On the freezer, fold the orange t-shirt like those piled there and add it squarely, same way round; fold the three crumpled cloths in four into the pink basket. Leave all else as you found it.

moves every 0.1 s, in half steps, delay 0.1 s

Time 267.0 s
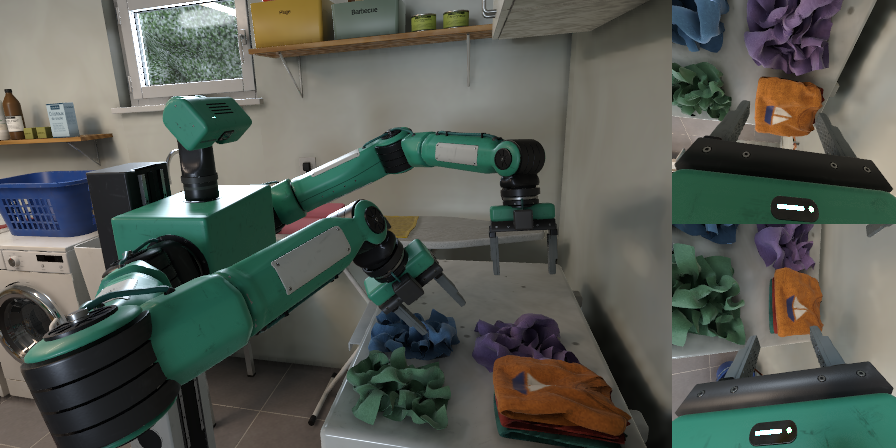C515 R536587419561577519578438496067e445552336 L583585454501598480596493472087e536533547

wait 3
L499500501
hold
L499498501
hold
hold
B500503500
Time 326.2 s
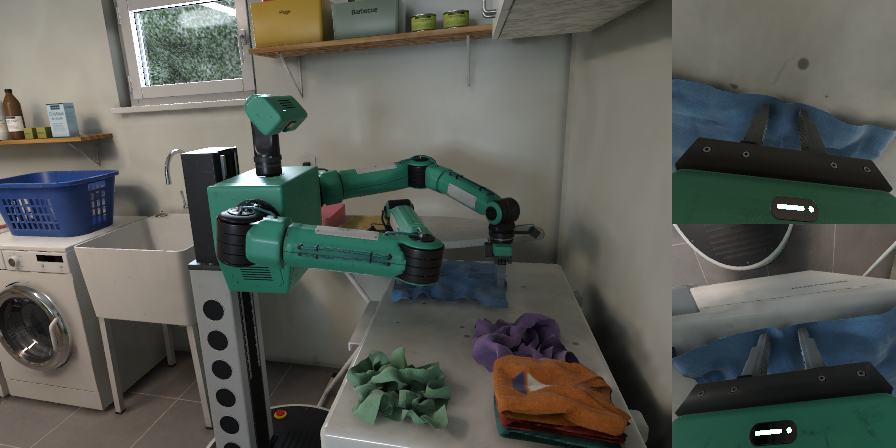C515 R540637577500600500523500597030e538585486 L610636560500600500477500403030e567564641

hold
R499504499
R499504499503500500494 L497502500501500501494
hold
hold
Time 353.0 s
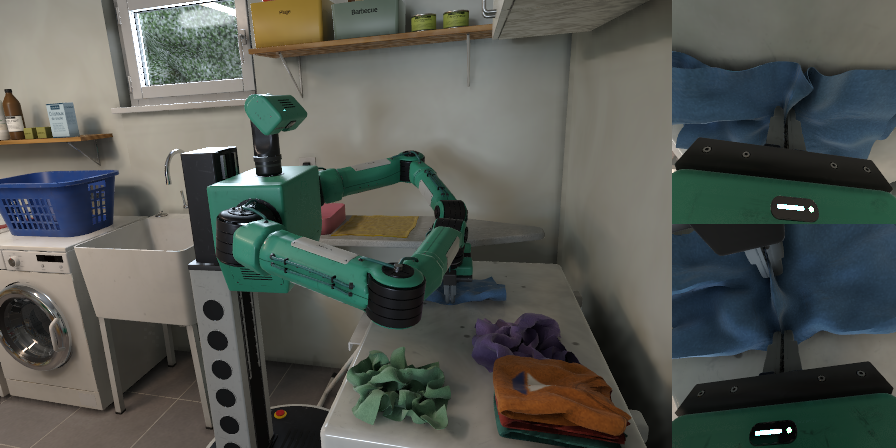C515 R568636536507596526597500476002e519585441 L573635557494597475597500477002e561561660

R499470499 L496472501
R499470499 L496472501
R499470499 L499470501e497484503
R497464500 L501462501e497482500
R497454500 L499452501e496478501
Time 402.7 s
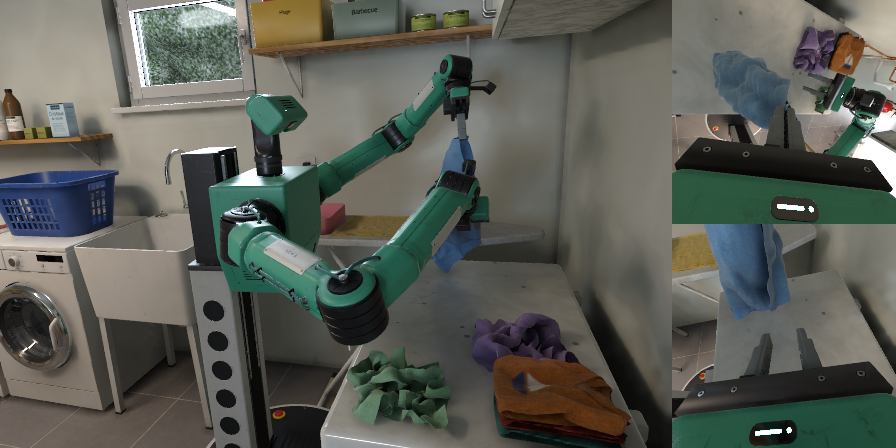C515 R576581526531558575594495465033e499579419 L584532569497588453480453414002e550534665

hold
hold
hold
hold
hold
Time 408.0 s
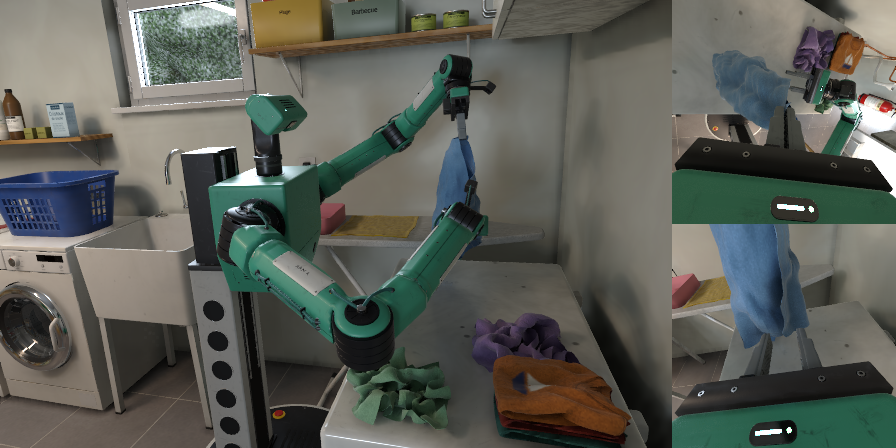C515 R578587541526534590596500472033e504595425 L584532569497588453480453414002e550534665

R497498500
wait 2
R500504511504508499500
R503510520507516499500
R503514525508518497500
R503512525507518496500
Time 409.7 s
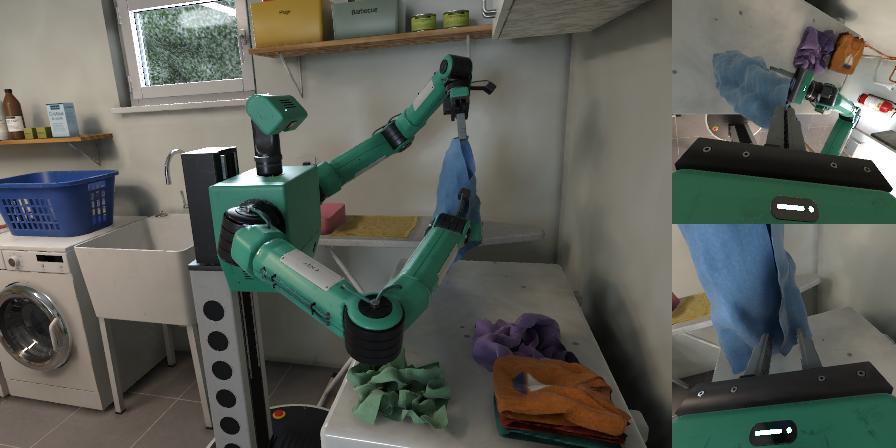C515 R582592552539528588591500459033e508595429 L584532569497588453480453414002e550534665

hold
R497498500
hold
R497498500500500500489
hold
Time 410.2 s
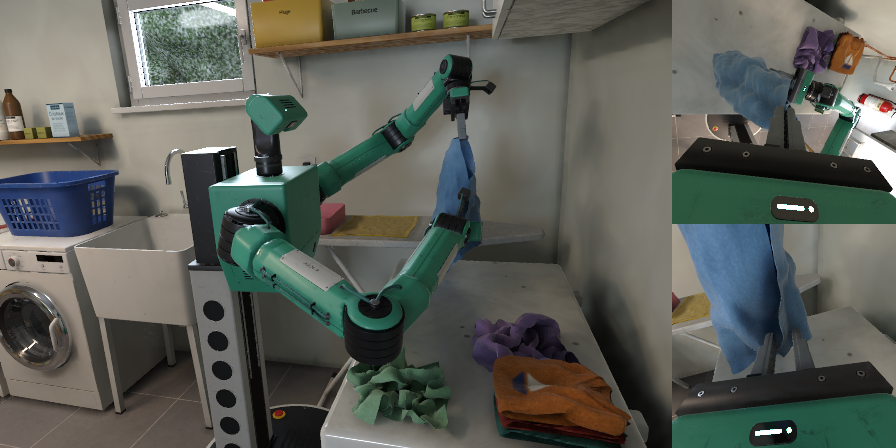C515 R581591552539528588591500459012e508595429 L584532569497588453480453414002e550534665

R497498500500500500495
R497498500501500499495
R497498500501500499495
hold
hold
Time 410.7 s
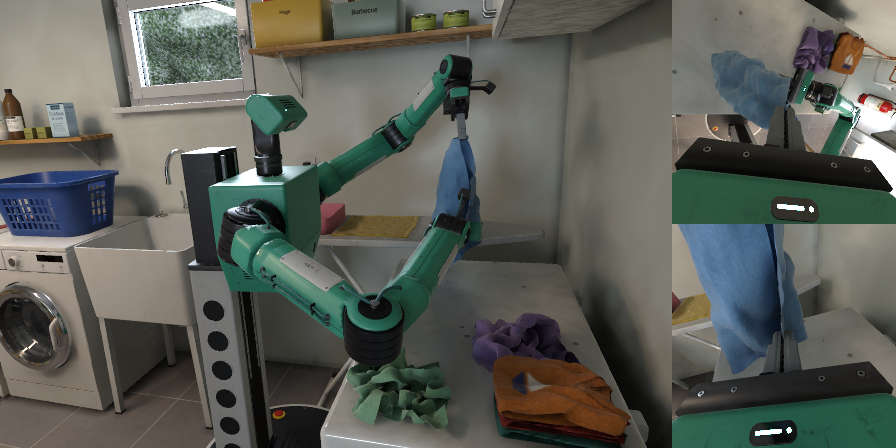C515 R581591552539527588591500459002e508595429 L584532569497588453480453414002e550534665

hold
hold
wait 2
R513494504493494493500 L492498508504502499500
R527492510489488486500 L487500516508502497500
R534490514486484483500 L486500523510502499500
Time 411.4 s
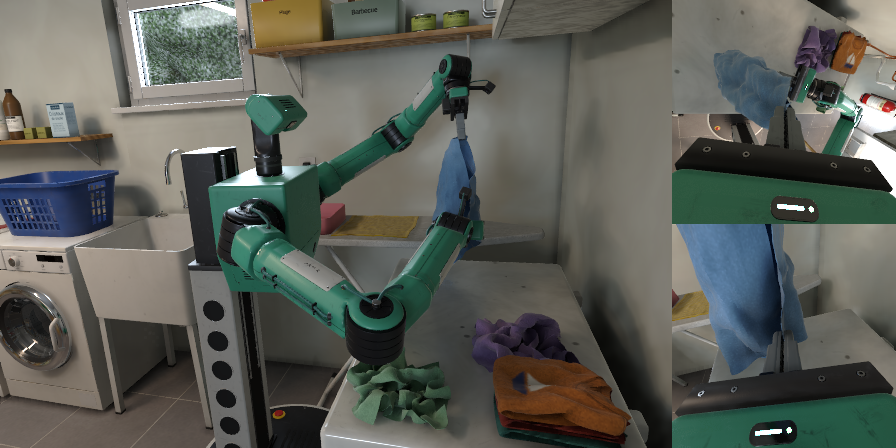C515 R583591553538528588592496462002e509595430 L583532570498589455479455413002e550534665

R535490513487486482500 L486500523510502499500
R535488510487486482500 L484500521510502499500
R533490510487486482500 L483500520510500499500
R533486513486486483500 L486500520510500499500e492490506
R530484516486486483500 L486502520510502499500
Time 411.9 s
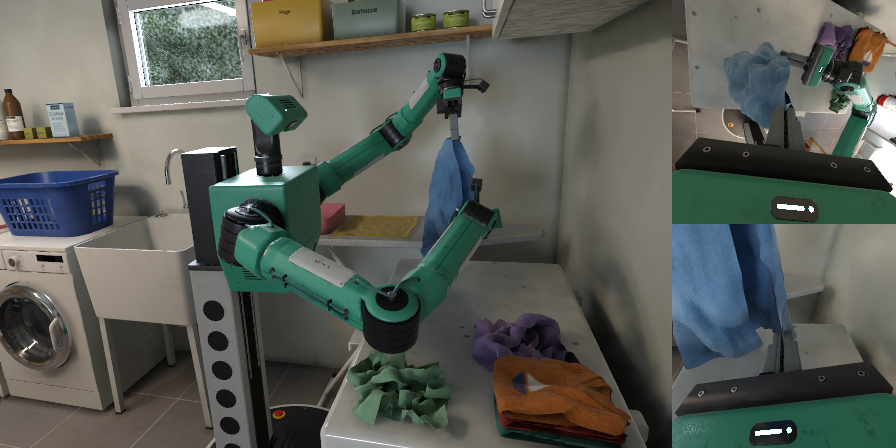C515 R593589556530533589595477476002e517596438 L580532575498593463478463410002e549533667

R530482516487486482500 L484502521510502499500
R530484516487486482500 L484502521510502499500
R531482514487484482500 L486502520510502499500
R530482516484484482500 L484502518508502500500
R528480517484486482500 L483504520510502499500
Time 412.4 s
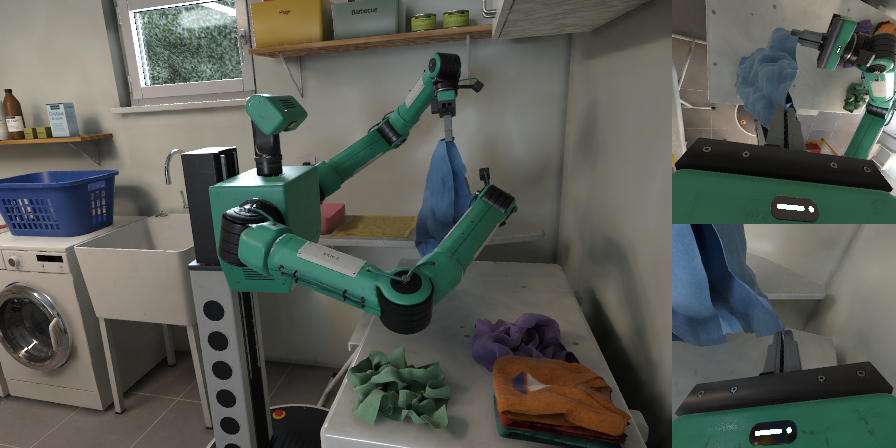C515 R602585560524540589592461493002e525592448 L577534581499596471476471407002e547531669

R524476518487486482500 L484506521510502499500
R524476518487486482500 L484506521510502499500e492492508
R524476518487486482500 L486506520511502500500e487486510
R524476518486486483500 L484504518510502499500e486486508
R524476518486486483500 L484506518510502499500e486488508
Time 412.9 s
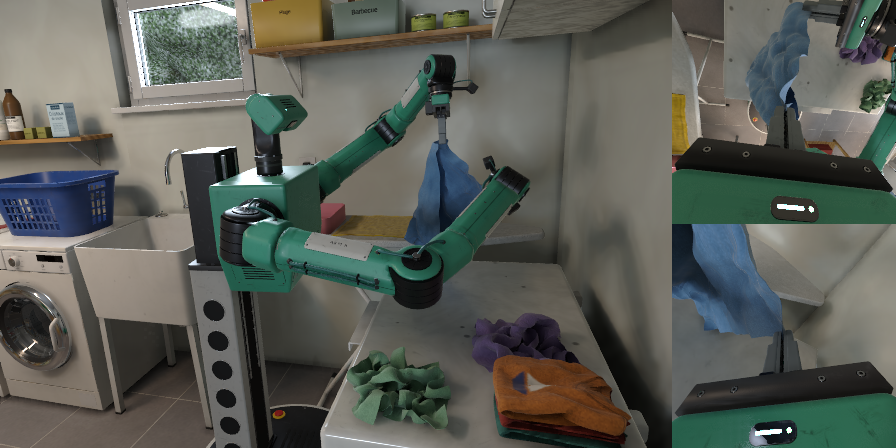C515 R609579565519547586584447511002e532585459 L574536587499598480474480405002e544529672

R523474520487486482500 L484506518510500499500e487490510
R518472521487486482500 L484508518510500499500e487490510
R517474523487484482500 L484508518510502499500e487490510
R517472523486484483500 L484508518510502499500e487490510
R517472523487486482500 L484508518510502499500e487490510
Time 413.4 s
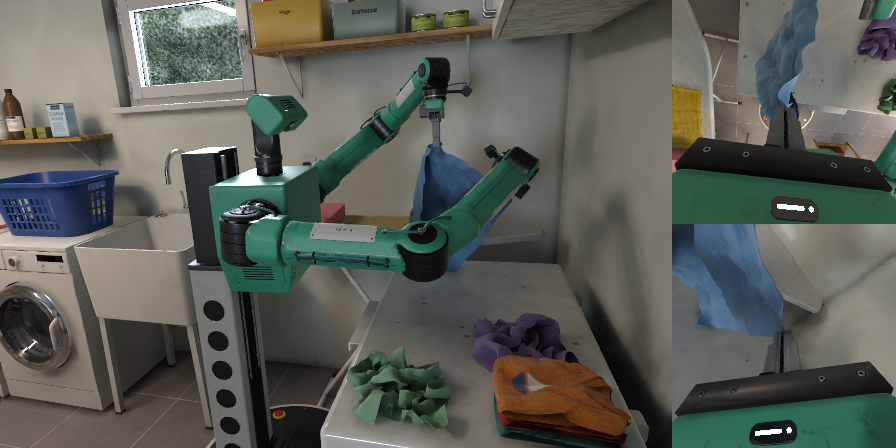C515 R615573571515554583572437528002e537576471 L571538592501599488473488404002e540526675

R516472521487486482500 L483510520508502500500e484490510
R514472523487486482500 L484510518508502500500e484490510
R511468525484486482500 L484510518510502499500e486490508
R507468527484486482500 L484510518510502499500e489492508
R506468525487486482500 L484512518510502499500e489494508
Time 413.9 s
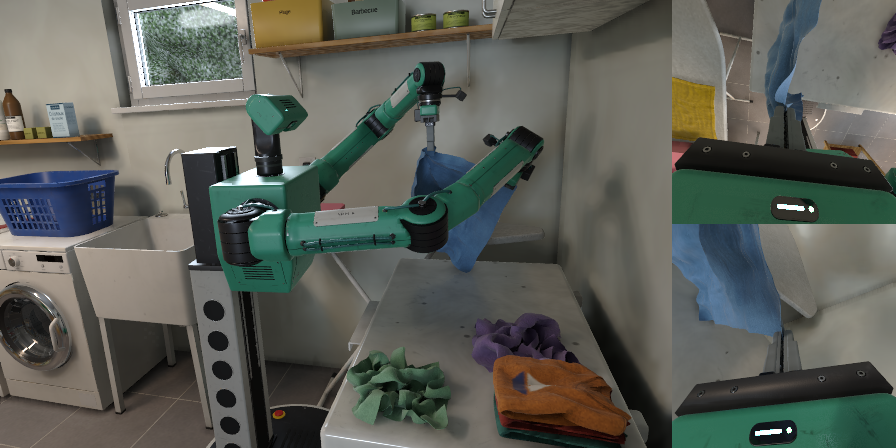C515 R620565577514562577556431545002e540565484 L568541598501600496471497404002e535524679

R508470525487484482500 L484512518510500499500e486492508
R508470525487484482500 L484512518510500499500e486492508
R503468528487486482500 L486512520510502499500e486492508
R499468530487486482500 L484514518510502499500e486494508
R497468528486486483500 L484516518510502499500e487494507
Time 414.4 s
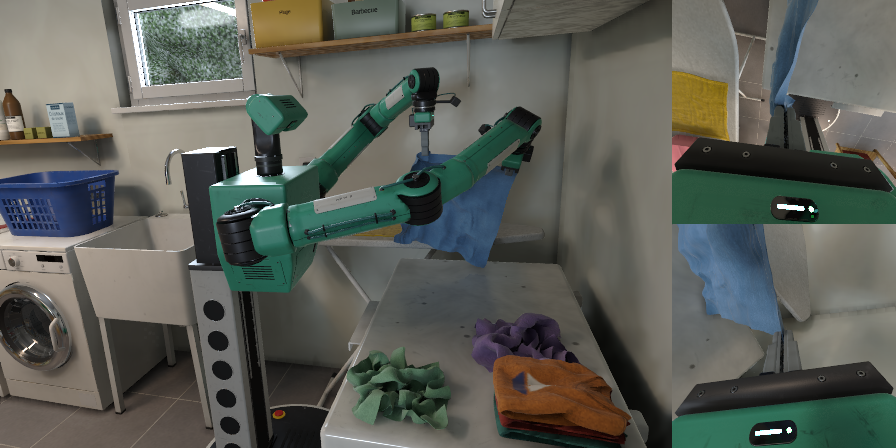C515 R622558585514568572538429560002e540555499 L564545603502600505470505405002e531521682

R499468530486486483500 L484516518511502500500e487492507
R497468531486486480500 L484514518510502499500e486492508
R496470527487486482500 L484514518508502500500e489496508
R496480516492492489500 L489506511506500500500e493498504
hold
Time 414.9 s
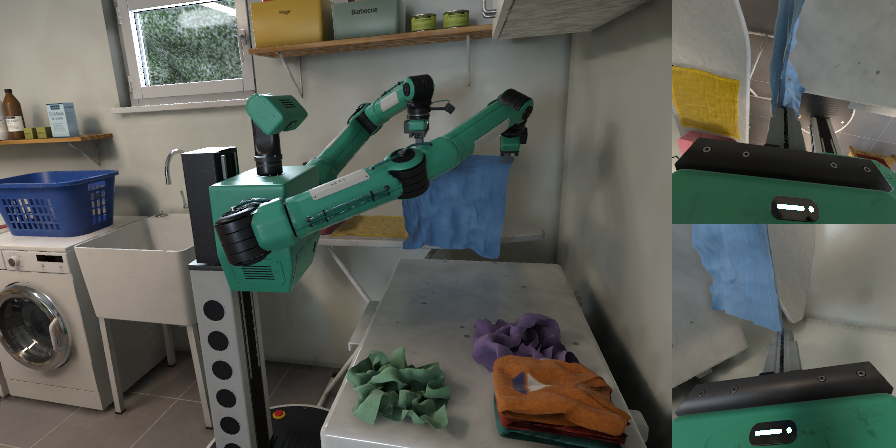C515 R622550593516574565519433572002e536543516 L561550608503599513469513406002e527519685

R497500494
hold
hold
hold
hold
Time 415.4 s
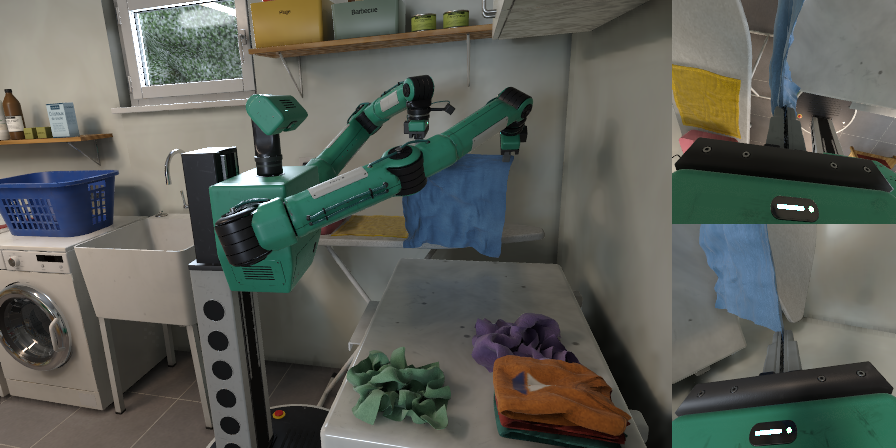C515 R623550593516574565518433572002e535542519 L561550608503599513469514406002e526519685

R494498497 L496498499
hold
hold
hold
hold
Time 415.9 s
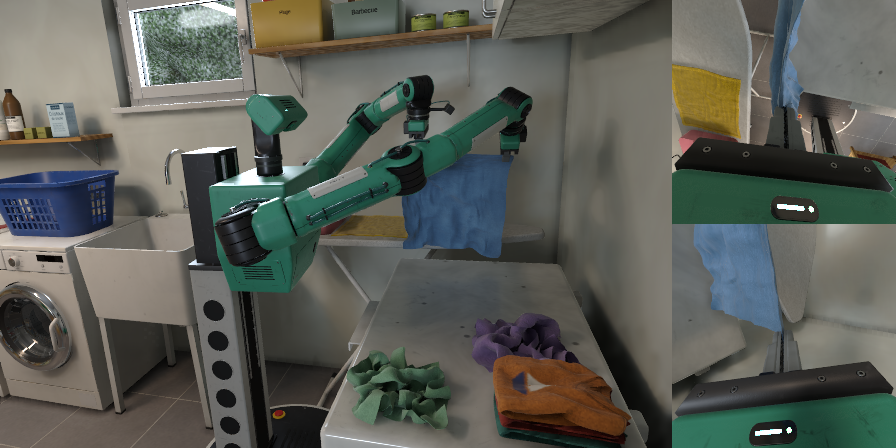C515 R623550593516574565518433572002e535542519 L561550608503599513469514406002e526519685

hold
hold
hold
hold
hold
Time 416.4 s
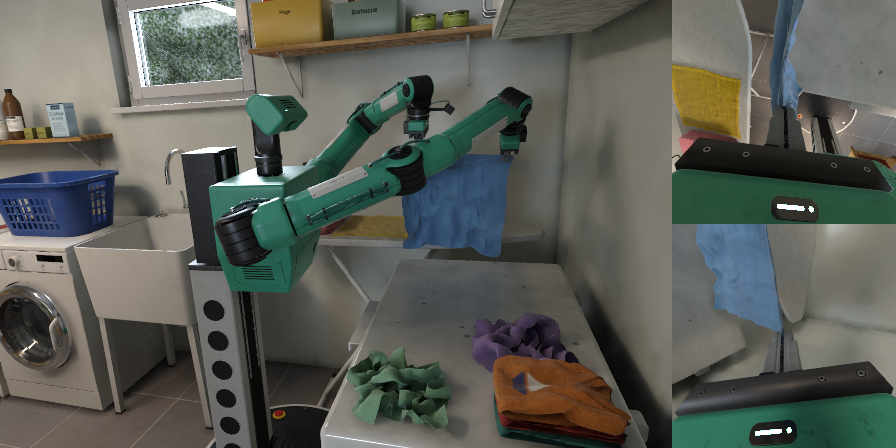C515 R623550593516574565519433572002e535542519 L561550608503599513469514406002e526519685

hold
hold
hold
hold
hold
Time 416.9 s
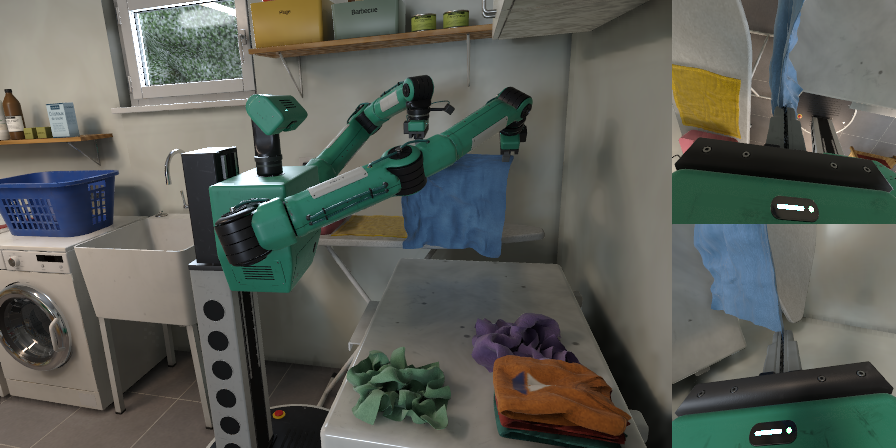C515 R623550593516574565519433572002e535542519 L561550608503599513469514406002e526519685

hold
hold
hold
hold
hold
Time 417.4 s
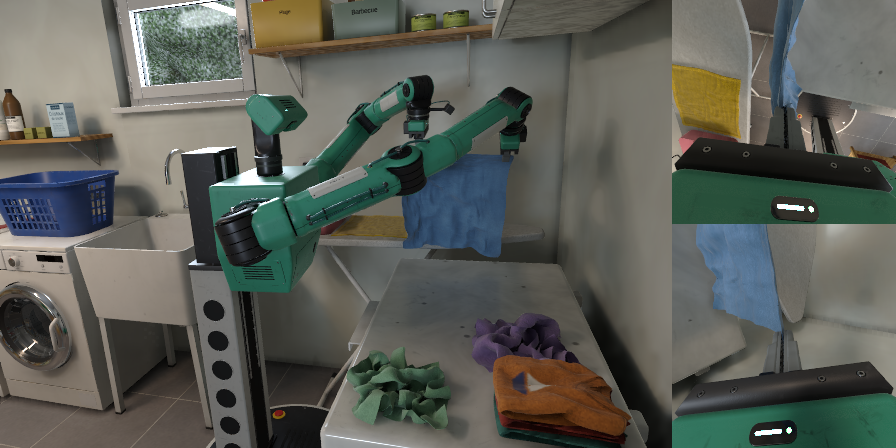C515 R623550593516574565519433572002e535542519 L561550608503599513469514406002e526519685

hold
hold
hold
hold
hold
R492522503501500499500 L490522504504498499500e489494506
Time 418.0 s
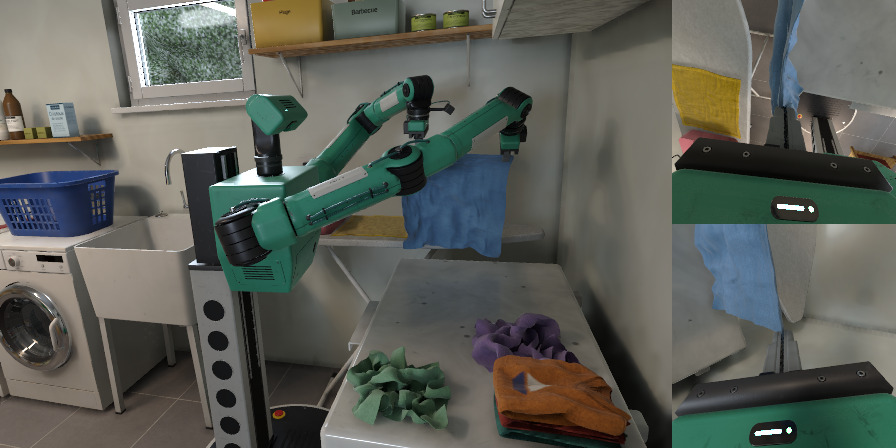C515 R623550593516574565518433572002e535542519 L561550608503599513469514406002e526519685

R487546510504500499500 L483546511508496497500e484496513
R486558511506500497500 L480558517510496499500e490508516
R487556507506500497500 L480558511510496499500e500514511
R486554486 L480556489508496497500e513504493
R484550462500500500500 L480550463508498497500e525492472
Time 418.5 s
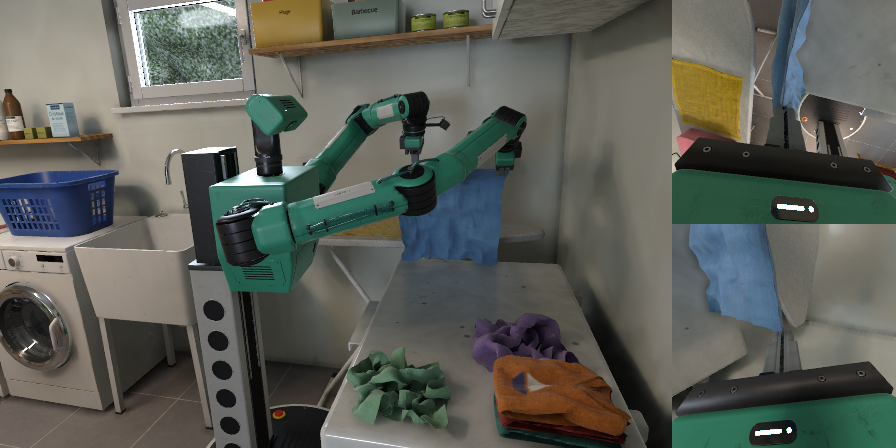C515 R620562596517572567518431570002e539552509 L558562611505598520473521406002e524520687

R483548443497500500500 L480548446507500499500e533484456
R484548442 L480548443508500500500e535484451
R484548445497500500500 L482548448507500499500e535484448
R484550448 L480550449507498499500e537486443
R483548446497500500500 L480548449506498500500e538488439
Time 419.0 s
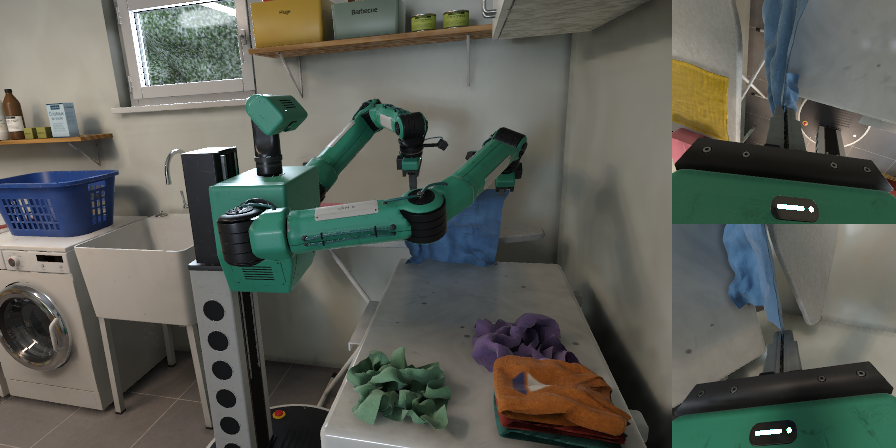C515 R616575583517574566518432571002e541563490 L554575598507596526474527407002e531516677

R484548445497500500500 L479550448506500500500e538490434
R484548445497500500500 L480550446507500499500
R484548445497500500500 L480550446507498499500
R484548445497500500500 L480548446507498499500e547512425
R484548445497500500500 L480548446507500499500e544514425
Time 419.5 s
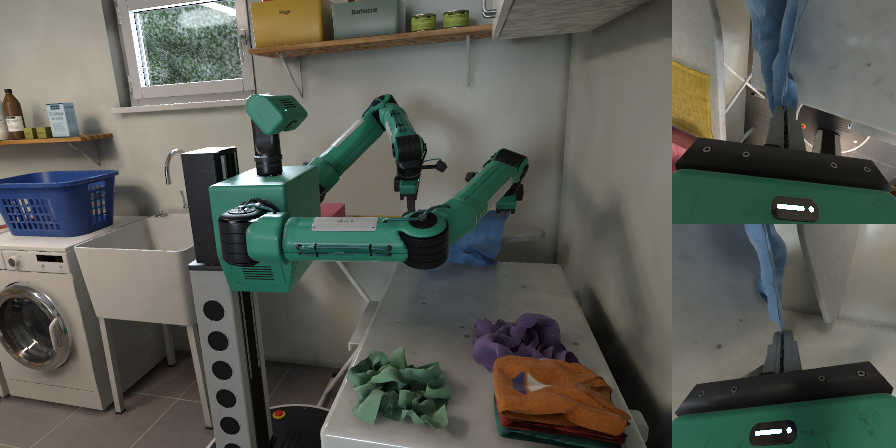C515 R613588570516575564518434573002e538571475 L550588585508594532475533409002e540513660

R483550446496500501500 L480548446507500499500e538512419
R483548446 L482548448e533510419
R486546446494502500500 L480548449e530514431
R487546448492502500500 L482548450496498501500e528522443
R487548450490500501500 L483550452492498503500e525526452
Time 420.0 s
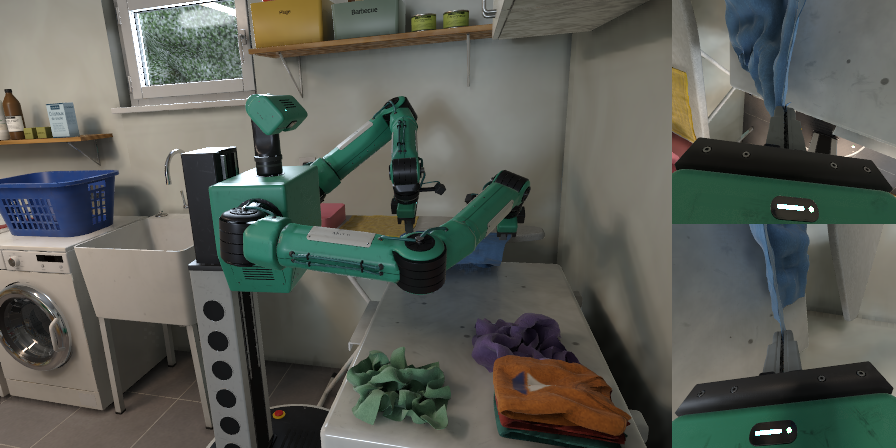C515 R609601556516577561519437575002e534579463 L546601572510593535476537410002e549515640

R487548450489500503500 L486548452492498503500
R487546450489500503500 L484548450492500503500
R486548449490500501500 L482548450492500503500
R486548449490500501500 L483548452492498503500
R487546450490500501500 L486548452492498503500e518530453
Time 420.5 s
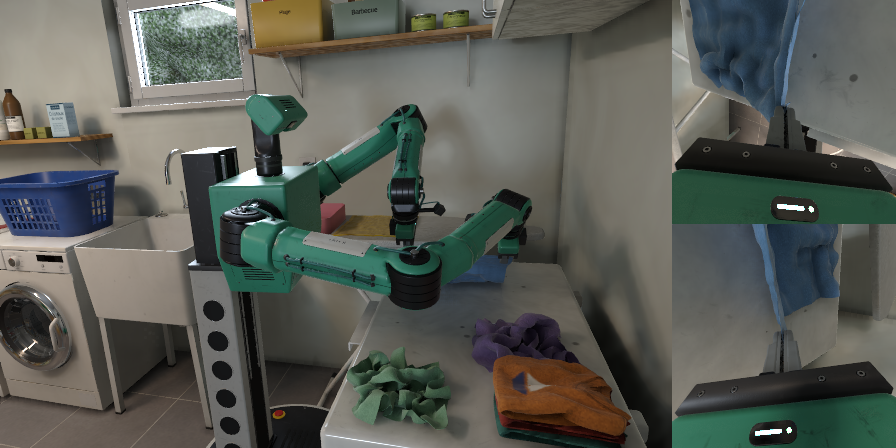C515 R606614544514583555520444580002e530583454 L543613559508596528476529408002e555522628

R487546450490500501500 L486548452492500503500e517530452
R487548450490500501500 L483548452492500503500e516532453
R487548450489500503500 L483548452492498503500
R489544452487500501500 L484546453492498503500
R490536459487502501500 L486536460489500503500
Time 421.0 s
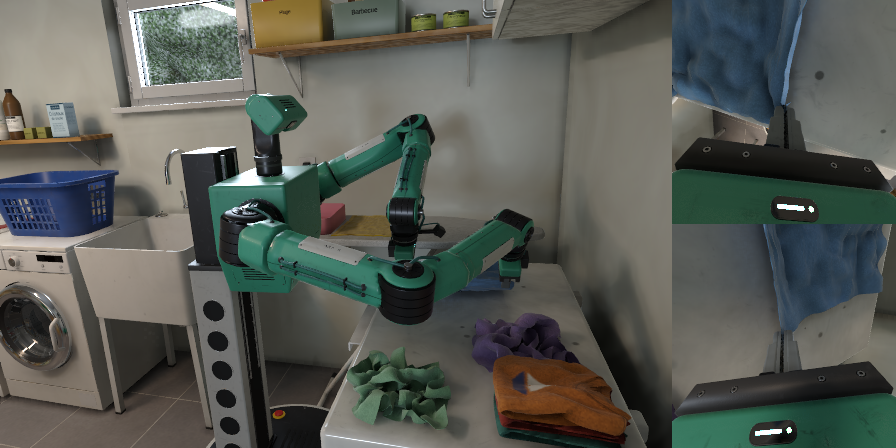C515 R603626531511587547521451585002e525587447 L540626546505597522476523405002e559529616

R489526466487502501500 L487526470489500503500
R492518472486500503500 L490518476487500504500
R492518472486500503500 L490518476487500504500
R494520472486500503500 L490518476486500503500
R494516472489500503500 L490516476487500504500e506518497
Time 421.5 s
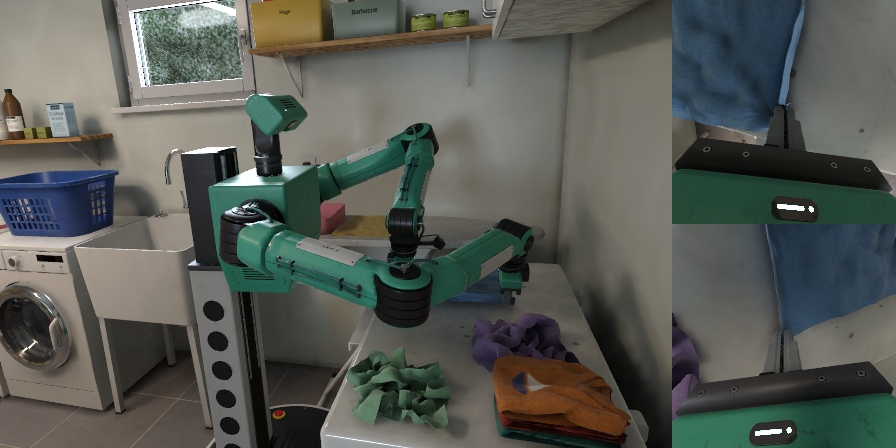C515 R600633522509592537522461590002e523587444 L538632539503599512476512404002e561535612

R496508482493500501500 L493510484492500503500
hold
R499502499497502500500
hold
hold
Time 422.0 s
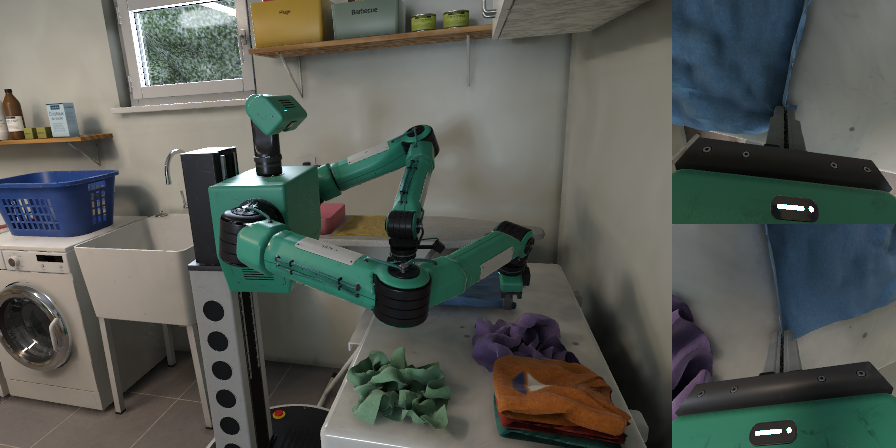C515 R600634519509594534523465591002e522586443 L537634536502600507476507403002e562537611

R499506496486500503500 L494512500492500503500
R497508494477500506500 L493522499486500506500
R499506496482500504500
R500506497 L494510503496500501500
hold
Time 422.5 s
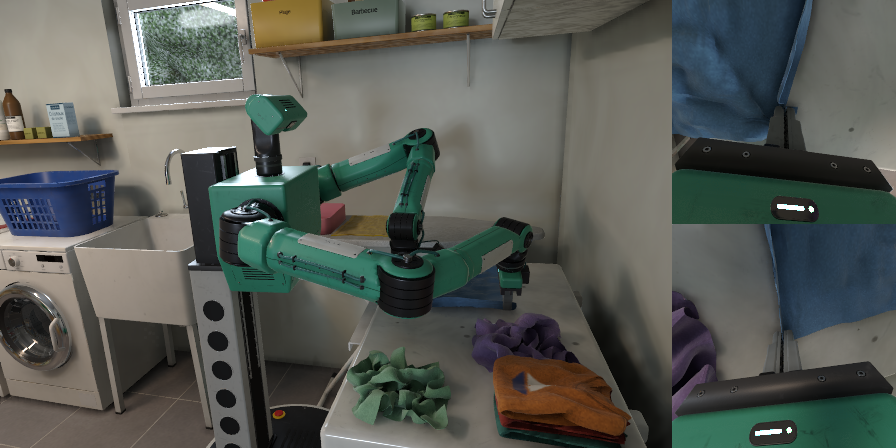C515 R599634519507597524523475594002e525583445 L537636536500600500476500403002e563540614

hold
L496506501500500503500
R500506497497500503510 L496506501500500503508
R499506496492500503505 L494506497
R497502494489500503497 L493506493501500501518
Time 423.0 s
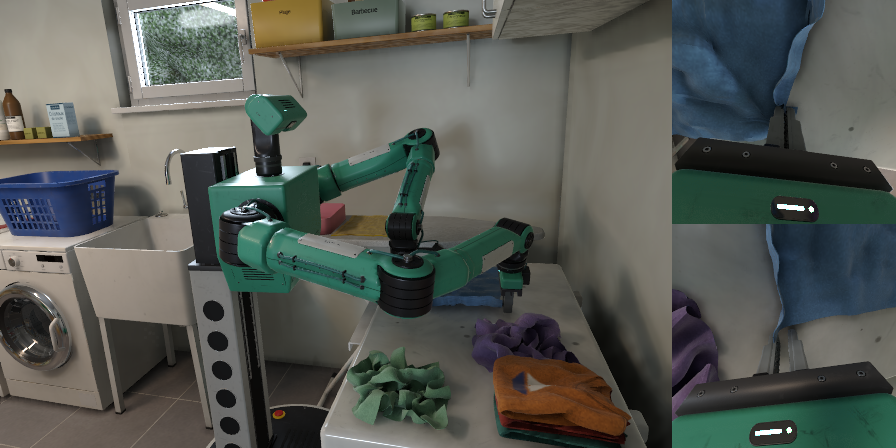C515 R600635518505597523523476594012e525583446 L537636535501600500476500403010e563540615

R494496492487500501500 L493504490
R494498489486502503504 L494504489500500500511
R494500489486500503500 L496504487
R496498490487500504500 L494504489499500501510
R496500490487500504500 L494504489
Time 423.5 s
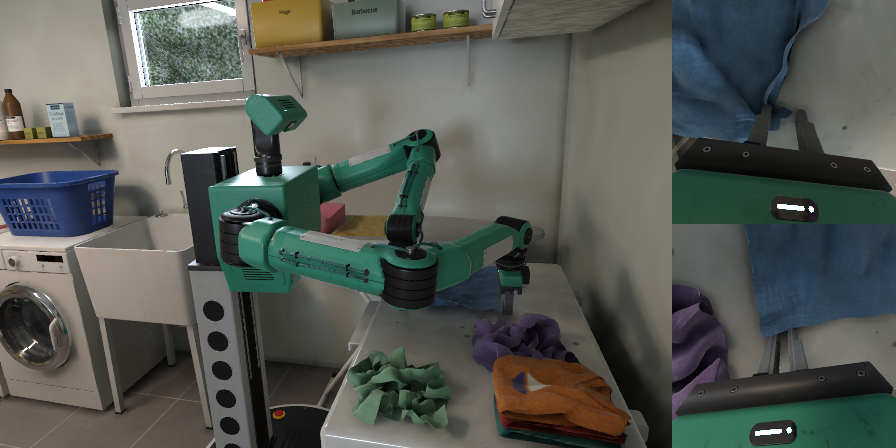C515 R599636515503599512524488596012e527580448 L536637532500600501475501403041e563540611

R496500490486500503500 L497504489499500499510
R494500489486500503500 L496504487
R496498490489500503500 L497504489
R497498494493500501500 L496504493
hold
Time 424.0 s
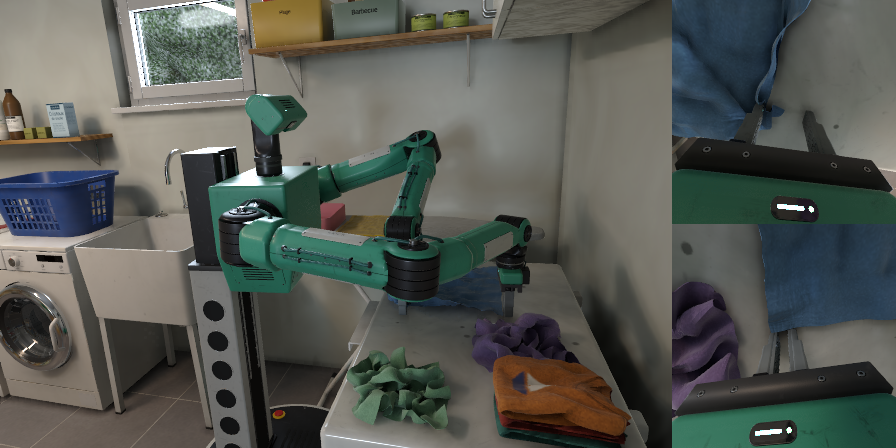C515 R598636512500600501524499597012e528578451 L535637529501600501475501403052e563541608

hold
hold
R499484499500500500503 L499490499
R497470497500500500505 L499476499e497490506
R496460496 L499464499e496482510
R497460500500500500506 L497460503e496480516
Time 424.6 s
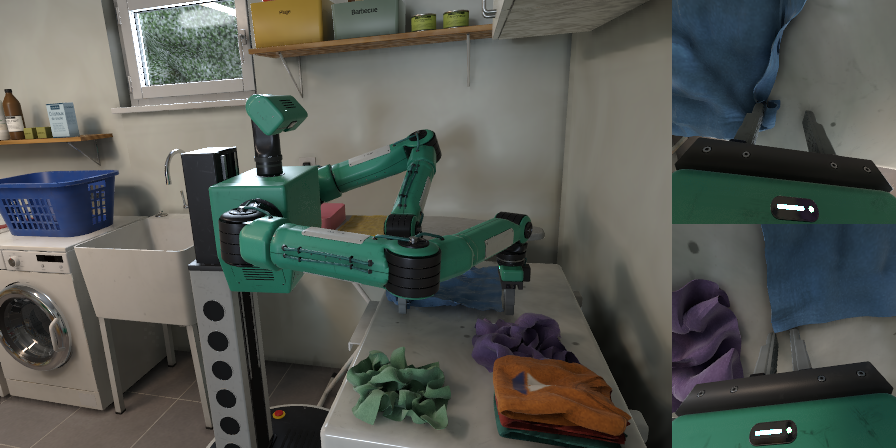C515 R598633512500600500524500597017e528576450 L535635529500600501475501403052e562540609

R506452525503500500500 L501452527e496476541
R514444557506500500507 L507444555e494470571
R518440575507500499500 L510436572e491468588
R520438576507500496507 L508436574e487470589
R518440572508500497500 L507436572e483474591
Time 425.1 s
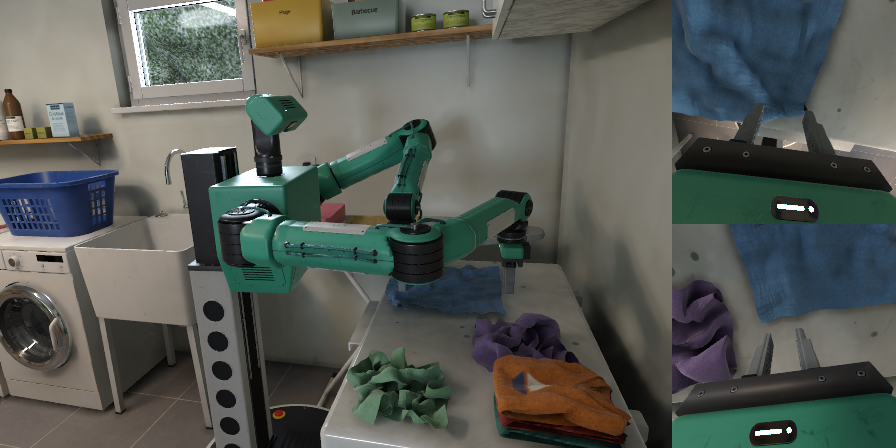C515 R601620521500600504524496597030e532570457 L537621538501600500475500403052e560532621

R518438569507500499506 L507438569e480478591
R517438571507500499500 L508438571501500501500e476480589
R517440574508500497507 L508438571501500501497e473484589
R518440572508500497500 L508436571e469488588
R518444566507500499500 L507440564e469492579
